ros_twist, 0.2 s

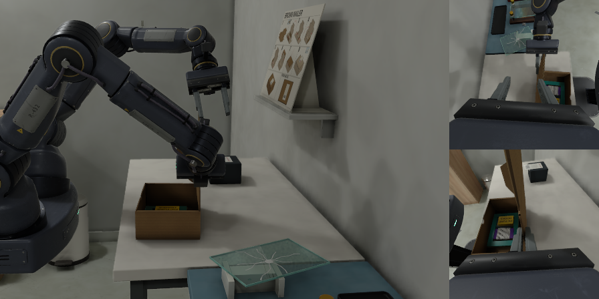R 505 -97 151, 2 82 -57, 100 -3 1, 5. L 547 -23 310, 13 -58 -80, -98 2 -17, 58. Base. Camera 426 -1270 496, 12 97 -22, 99 -11 3

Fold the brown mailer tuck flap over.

right_twist: {linear: {x: 0.000, y: 0.000, z: 0.000}, angular: {x: 0.00, y: 0.00, z: 0.00}}
right_gripper: {position: 0.000}
left_twist: {linear: {x: -0.106, y: -0.002, z: -0.034}, angular: {x: 0.31, y: 0.16, z: 0.04}}
left_gripper: {position: 0.058}
cmd_vel: {linear: {x: 0.000, y: 0.000}, angular: {z: 0.00}}
